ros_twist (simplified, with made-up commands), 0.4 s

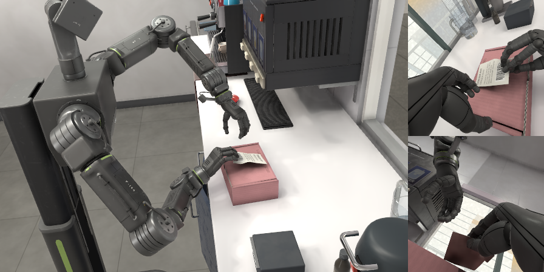R 494 -4 1000, 90 37 -24, 26 1 97, 0, tips 13 34 104, 18 42 105, 3 45 105, -10 44 102, -23 43 91. L 515 85 1027, -8 -9 -99, -74 68 0, 44, tips 13 -11 104, 18 -68 105, 4 -67 105, -10 -68 102, -23 -70 91. Base. Camera 337 -1069 1725, 5 86 -51, 99 -11 -8

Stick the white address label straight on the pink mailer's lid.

right_twist: {linear: {x: -0.011, y: -0.002, z: -0.048}, angular: {x: -0.02, y: 0.58, z: -0.01}}
right_gripper: {position: 0.000}
right_thumb: {thumb_x: 0.000, thumb_y: 0.000, thumb_z: 0.000}
right_index: {index_x: 0.000, index_y: 0.000, index_z: 0.000}
right_middle: {middle_x: 0.000, middle_y: 0.000, middle_z: 0.000}
right_ring: {ring_x: 0.000, ring_y: 0.000, ring_z: 0.000}
right_little: {little_x: 0.000, little_y: 0.000, little_z: 0.000}
left_twist: {linear: {x: 0.086, y: -0.171, z: -0.068}, angular: {x: 0.00, y: 0.00, z: 0.00}}
left_gripper: {position: 0.044}
left_thumb: {thumb_x: 0.000, thumb_y: 0.000, thumb_z: 0.000}
left_index: {index_x: 0.000, index_y: 0.000, index_z: 0.000}
left_middle: {middle_x: 0.000, middle_y: 0.000, middle_z: 0.000}
left_ring: {ring_x: 0.000, ring_y: 0.000, ring_z: 0.000}
left_little: {little_x: 0.000, little_y: 0.000, little_z: 0.000}
cmd_vel: {linear: {x: 0.000, y: 0.000}, angular: {z: 0.000}}
